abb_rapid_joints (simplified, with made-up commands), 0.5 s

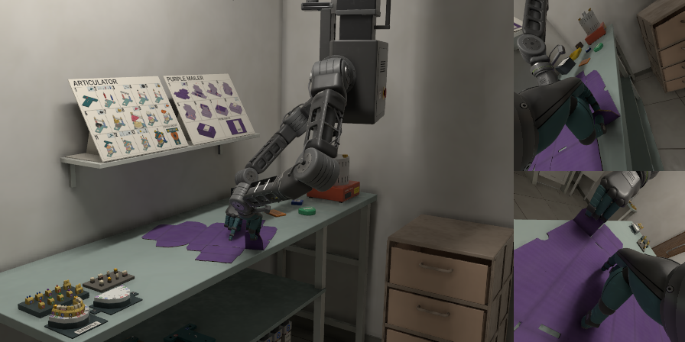R joints 50 17 -101 71 81 -24 -51, 429 49 14, 17 2 -98, -9 100 0, 71, tips 16 -12 122, 15 104 124, 6 44 74, -10 40 66. L joints -8 43 -33 102 -105 49 106, 306 167 40, 2 -10 -99, -9 99 -11, 0, tips 17 -36 106, 19 -50 107, 7 -45 68, -10 -40 59. Torso joints 589. Base. Camera -300 1972 671, 31 -93 -20, -95 -32 0
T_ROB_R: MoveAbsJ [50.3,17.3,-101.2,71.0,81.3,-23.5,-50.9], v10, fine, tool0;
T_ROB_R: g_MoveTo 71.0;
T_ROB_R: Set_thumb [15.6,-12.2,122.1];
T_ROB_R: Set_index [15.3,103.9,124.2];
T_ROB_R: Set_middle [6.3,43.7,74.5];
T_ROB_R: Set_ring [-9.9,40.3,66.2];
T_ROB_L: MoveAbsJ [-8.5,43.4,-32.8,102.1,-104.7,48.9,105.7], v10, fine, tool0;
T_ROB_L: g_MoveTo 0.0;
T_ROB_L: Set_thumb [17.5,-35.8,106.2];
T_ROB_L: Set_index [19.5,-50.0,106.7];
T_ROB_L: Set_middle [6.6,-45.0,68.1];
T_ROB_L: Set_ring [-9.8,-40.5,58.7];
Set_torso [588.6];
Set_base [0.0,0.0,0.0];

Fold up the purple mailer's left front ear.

T_ROB_R: MoveAbsJ [49.7,16.8,-101.8,69.5,80.4,-23.4,-50.2], v20, fine, tool0;
T_ROB_R: g_MoveTo 55.9;
T_ROB_R: Set_thumb [18.5,-8.8,122.9];
T_ROB_R: Set_index [16.1,91.4,127.1];
T_ROB_R: Set_middle [6.6,44.2,74.8];
T_ROB_R: Set_ring [-9.8,40.3,66.6];
T_ROB_L: MoveAbsJ [-3.5,42.5,-32.9,99.6,-102.2,54.4,107.5], v50, fine, tool0;
T_ROB_L: g_MoveTo 0.2;
T_ROB_L: Set_thumb [18.7,-47.5,99.7];
T_ROB_L: Set_index [21.5,-41.3,101.1];
T_ROB_L: Set_middle [6.6,-45.0,64.2];
T_ROB_L: Set_ring [-9.8,-41.5,56.5];
Set_torso [587.8];
